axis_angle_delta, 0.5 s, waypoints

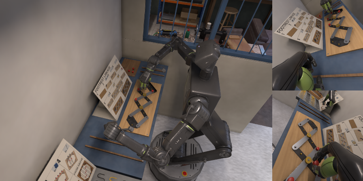R 381 -140 893, 0 0 -100, 45 89 0, 9, tips 14 34 124, 24 56 125, 6 60 125, -10 43 56, -22 42 51. L 490 339 920, -1 0 -100, -38 93 0, 18, tips 17 -24 106, 17 -70 108, 6 -43 74, -10 -40 66, -21 -39 60. Base. Camera 270 936 1950, 12 -69 -71, -98 -21 4

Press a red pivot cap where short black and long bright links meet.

right position: -5.9 7.5 -2.3; rotation: 0.04 0.05 1.00 4.3; gripper: 0.0; thumb: 0.2 1.3 -0.4; index: -0.2 -0.7 -0.3; middle: 0.0 -0.6 -0.3; ring: 0.0 0.0 0.0; little: 0.0 0.0 0.0
left position: 0.0 0.1 0.0; rotation: 0.52 -0.85 -0.03 0.1; gripper: 1.8; thumb: 0.0 0.1 0.0; index: 0.0 -0.1 0.0; middle: 0.0 0.0 0.0; ring: 0.0 0.0 0.0; little: 0.0 0.0 0.0
base: 0.0 0.0 0.0
